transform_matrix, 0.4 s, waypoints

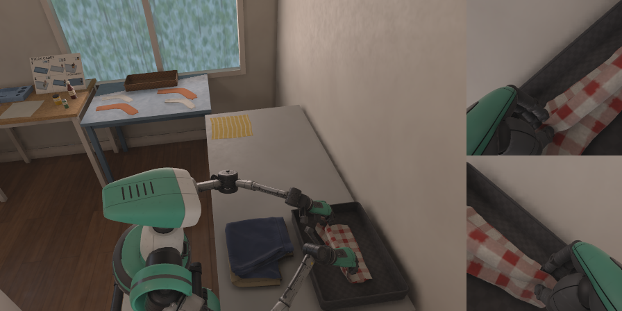R 733 -107 80, 23 4 -97, 97 7 23, 1, tips 17 44 122, 21 61 126, 3 59 125, -13 54 122, -28 55 109. L 731 95 77, 22 -1 -98, -97 9 -22, 0, tips 19 -46 121, 21 -61 126, 4 -58 125, -13 -54 122, -28 -55 109. Base. Camera 292 -729 1173, 6 78 -62, 99 -13 -6
right matrix: -0.080 0.970 0.229 0.733 0.997 0.074 0.035 -0.107 0.017 0.231 -0.973 0.080; gripper: 0.001; thumb: 0.017 0.044 0.122; index: 0.021 0.061 0.126; middle: 0.003 0.059 0.125; ring: -0.013 0.054 0.122; little: -0.028 0.055 0.109
left matrix: -0.092 -0.972 0.216 0.731 -0.996 0.092 -0.010 0.095 -0.010 -0.216 -0.976 0.077; gripper: 0.000; thumb: 0.019 -0.046 0.121; index: 0.021 -0.061 0.126; middle: 0.004 -0.058 0.125; ring: -0.013 -0.054 0.122; little: -0.028 -0.055 0.109
base: 0.000 0.000 0.000

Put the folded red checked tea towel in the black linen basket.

right matrix: -0.080 0.982 0.173 0.708 0.997 0.076 0.031 -0.106 0.017 0.175 -0.984 0.062; gripper: 0.000; thumb: 0.019 0.065 0.112; index: 0.020 0.044 0.119; middle: 0.004 0.050 0.121; ring: -0.013 0.053 0.122
left matrix: -0.092 -0.983 0.161 0.707 -0.996 0.093 -0.004 0.096 -0.011 -0.161 -0.987 0.059; thumb: 0.019 -0.064 0.112; index: 0.020 -0.043 0.119; middle: 0.004 -0.051 0.122; ring: -0.013 -0.053 0.122; little: -0.027 -0.055 0.109
